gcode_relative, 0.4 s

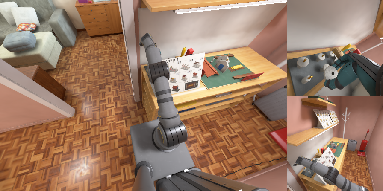R 646 -130 203, -1 0 -100, 39 -92 0, 39, tips 12 10 104, 18 62 105, 4 62 105. Base. Head -15 58. Camera 7 141 715, 51 -14 -85, -26 -97 0

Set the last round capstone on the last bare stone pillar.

G91 G1 X12.5 Y7.5 Z-47.1 A0.3 B0.2 C-4.7 S24.2
